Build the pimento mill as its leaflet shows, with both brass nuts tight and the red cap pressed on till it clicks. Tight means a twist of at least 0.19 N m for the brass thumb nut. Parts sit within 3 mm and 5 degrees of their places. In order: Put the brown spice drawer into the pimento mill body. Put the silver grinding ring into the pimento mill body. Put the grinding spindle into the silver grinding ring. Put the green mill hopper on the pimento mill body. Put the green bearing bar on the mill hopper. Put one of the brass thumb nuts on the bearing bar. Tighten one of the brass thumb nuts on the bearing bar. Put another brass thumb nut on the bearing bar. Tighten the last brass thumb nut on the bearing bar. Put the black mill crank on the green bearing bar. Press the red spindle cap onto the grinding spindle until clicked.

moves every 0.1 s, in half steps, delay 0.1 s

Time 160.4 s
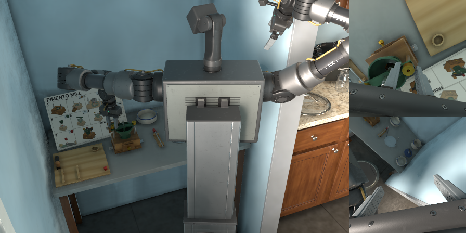C534 R593629576483583553526452584110e657598500 L413771630500600500404500527031e385673585

L501500498500394500500
L500500500500410500469
L500500500500446500500
L500500500500478500500
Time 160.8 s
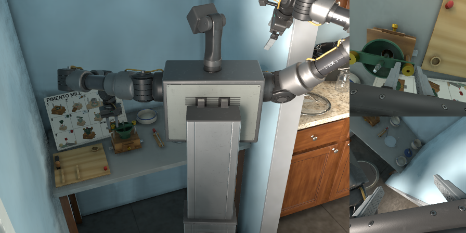C534 R593629576483583553526452584110e657598500 L413771630500600500408500461026e385675584

hold
L502500501500506500500
L502500501500532500500e502492505
L502500501500564500500
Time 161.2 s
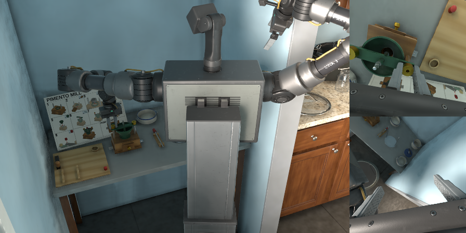C534 R593629576483583553526452584110e657598500 L413771630500600500407500464022e385674584

L502500501500594500500
L502500501500610500500
L502498501500618500500
L502498501500622500500
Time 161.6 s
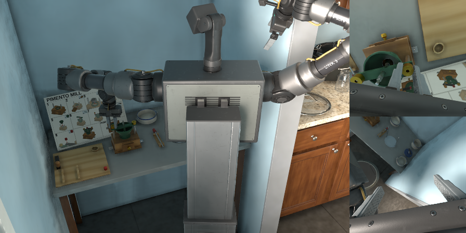C534 R592629576483583553526452584110e657598500 L413771630500600500403500522022e385674585

L502498501500622500500e502490505
L502498501500620500500
L502498501500620500500
L503498499500620500500
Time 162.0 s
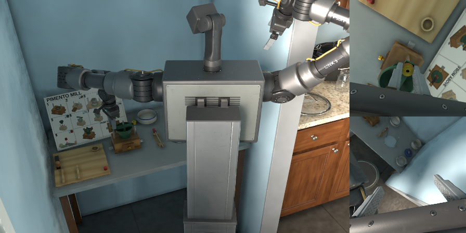C534 R592629576483583553526452584110e657598500 L413771630500600500450500587022e385672585

L503498499500620500500
L503498499498620499500
L503498499500620500500e502490505
L503498499500622500500
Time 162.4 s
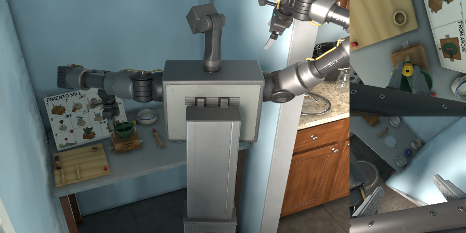C534 R592629576483583553526452584110e657598500 L413771630500600500530500595022e385672585

L503498499500620500500
L503498499500620500500
L503498499500620500500
L503498499500620500500
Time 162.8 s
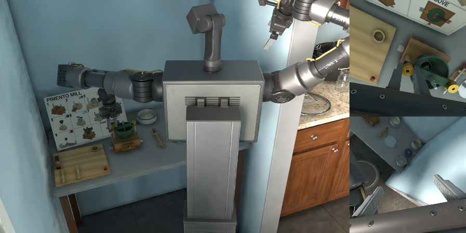C534 R592629576483583553526452584110e657598500 L413771630500600500590500543022e385671586

L503498499500620500500e502488505
L503498499500620500500
L501498498500622500500
L501498498500620500500
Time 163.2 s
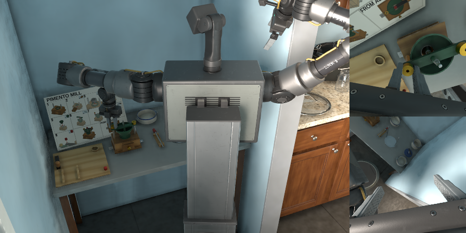C534 R592629576483583553526452584110e657598500 L413771630500600500593500464022e385669587

L501498498500620500500
L501498498500620500500
L501498498500620500500e501490503
L501498498500618500500
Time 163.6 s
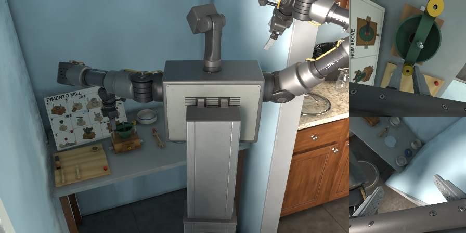C534 R592629576483583553526452584110e656598500 L413771630500600500537500407022e385669587

L500498500500606500500
L500498500500588500500
L500498500500554500500
hold
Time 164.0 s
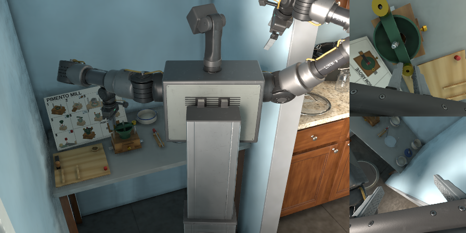C534 R593629576483583553526452584110e657598500 L413771630500600500468500405022e386668588

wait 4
L500496500
hold
hold
L500496500500500500510
L500496500500500500509
hold
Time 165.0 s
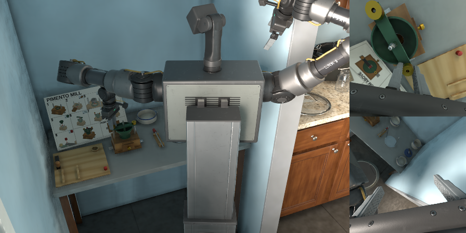C534 R592629576483583553526452584110e657598500 L413771630500600500466500406022e386668588

hold
L500500500500484500500
L500500500500452500500
L500500500500420500500e500502500
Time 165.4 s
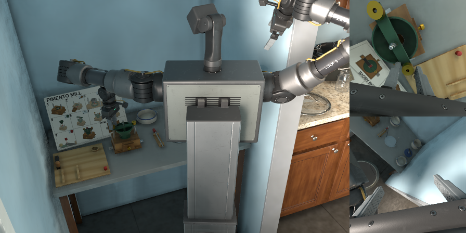C534 R593629576483583553526452584110e657598500 L413771630500600500473500404031e386668587

L501500498500398500500
L502500501500386500500
L500500500500380500500
L500500500500380500500e500504500
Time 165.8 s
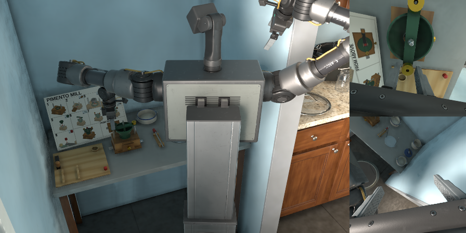C534 R593629576483583553526452584110e657598500 L413771630500600500542500409031e385669587

L501500498500382500500
L502500501500382500500
L500500500500380500500
L500500500500380500500
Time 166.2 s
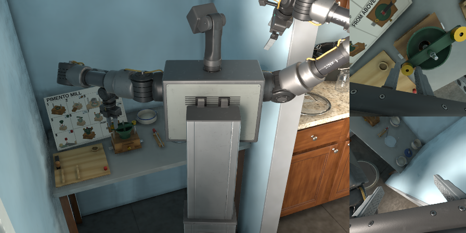C534 R593629576483583553526452584110e657598500 L413771630500600500591500459031e385669586

L501498498500380500500e500502500
L501500498499380502500
L500500500499380502500
L500500500500380500500
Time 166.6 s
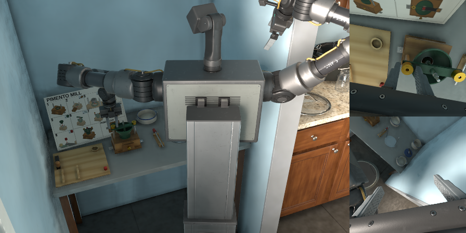C534 R593629576483583553526452584110e657598500 L413771630500600500588500548031e385671586

L499498502500380500500
L498500499500380500500e500502500
L498500499500382500500
L501500498500382500500
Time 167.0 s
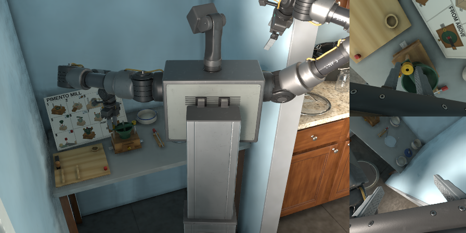C534 R593629576483583553526452584110e657598500 L413771630500600500534500594031e385672586

L500500500500380500500
L500500500500378500500
L500500500500380500500e500502500
L501500498500380500500
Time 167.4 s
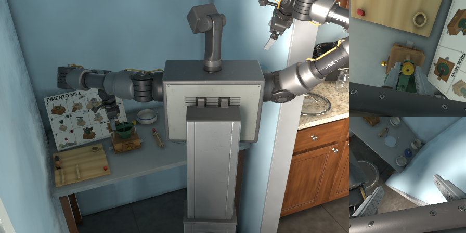C534 R593629576483583553527452584110e657598500 L413771630500600500455500589031e385673585

L502498501500380500500
L500500500500380500500
L500500500500380500500e500502500
L500500500500388500500
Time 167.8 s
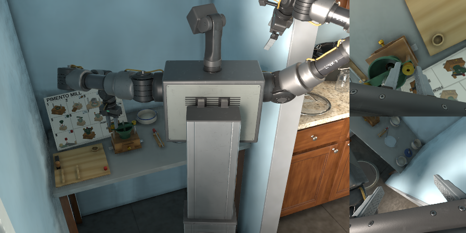C534 R593629576483583553527452584110e657598500 L413771630500600500404500528031e385674585

L502500501500400500500
L501502498500428500469
L500502500500464500500
L500500500
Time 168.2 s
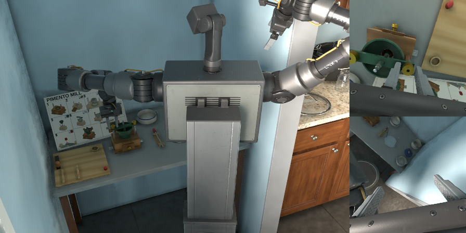C534 R593629576483583553527452584110e657598500 L413771630500600500408500462031e385674585

hold
L502500501500500500500
hold
L502500501501518498500
L502500501501548498500
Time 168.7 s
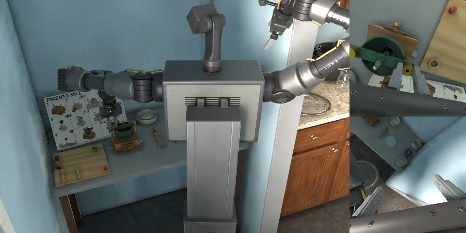C534 R592629576483583553526452584110e657598500 L413771630500600500410500457022e385674585

L502500501500580500500
L502500501500602500500e502490505
L502500501500616500500
L502500501500620500500
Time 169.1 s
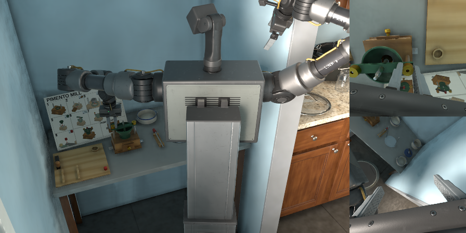C534 R592629576483583553526452584110e657598500 L413771630500600500400500503022e385674585

L502498501500620500500
L502498501500620500500
L502498501500620500500
L502498501500622500500e502490505
